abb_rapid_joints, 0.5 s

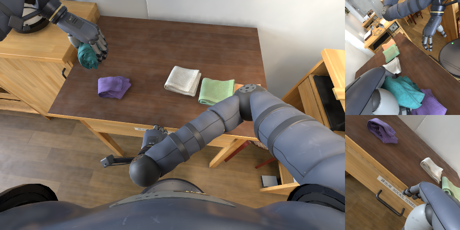R joints 59 -1 -113 116 20 -110 123, 298 72 806, 4 0 -100, 100 -5 4, 96, tips 15 -12 123, 21 102 125, 4 106 125, -13 107 122, -27 104 103. L joints 74 49 -68 74 113 -89 -78, 553 263 983, 0 0 -100, 21 98 0, 22, tips 15 -26 125, 21 -63 125, 4 -63 125, -13 -58 122, -28 -59 109. Torso joints 704. Base. Head 0 62. Camera 115 0 1397, 47 0 -88, 0 -100 0
T_ROB_R: MoveAbsJ [58.6,-0.9,-112.5,116.2,20.0,-109.9,122.7], vmax, fine, tool0;
T_ROB_R: g_MoveTo 96.0;
T_ROB_R: Set_thumb [14.7,-12.0,123.0];
T_ROB_R: Set_index [21.1,101.7,125.5];
T_ROB_R: Set_middle [4.0,106.4,125.2];
T_ROB_R: Set_ring [-12.6,106.9,121.6];
T_ROB_R: Set_little [-27.4,103.7,102.5];
T_ROB_L: MoveAbsJ [74.0,48.5,-67.9,73.5,113.1,-89.0,-77.8], vmax, fine, tool0;
T_ROB_L: g_MoveTo 21.9;
T_ROB_L: Set_thumb [15.3,-26.3,124.6];
T_ROB_L: Set_index [21.3,-63.4,125.1];
T_ROB_L: Set_middle [4.1,-63.2,125.4];
T_ROB_L: Set_ring [-12.7,-58.3,121.5];
T_ROB_L: Set_little [-27.9,-59.3,109.1];
Set_torso [704.4];
Set_base [0.0,0.0,0.0];
Set_head [0.0,62.0];

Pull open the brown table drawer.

T_ROB_R: MoveAbsJ [43.3,-2.7,-117.5,100.1,-3.4,-111.0,121.6], vmax, fine, tool0;
T_ROB_R: Set_thumb [14.7,-12.1,122.9];
T_ROB_R: Set_index [21.3,105.9,123.8];
T_ROB_R: Set_middle [4.0,106.1,124.9];
T_ROB_R: Set_ring [-12.5,106.5,121.4];
T_ROB_R: Set_little [-27.6,104.8,101.9];
T_ROB_L: MoveAbsJ [73.9,48.6,-67.9,73.5,113.0,-89.0,-77.9], vmax, fine, tool0;
T_ROB_L: g_MoveTo 19.6;
T_ROB_L: Set_thumb [14.6,-28.1,123.8];
T_ROB_L: Set_index [21.3,-62.7,124.9];
T_ROB_L: Set_middle [4.1,-62.9,125.3];
T_ROB_L: Set_ring [-12.6,-57.4,121.2];
T_ROB_L: Set_little [-27.7,-60.0,109.1];
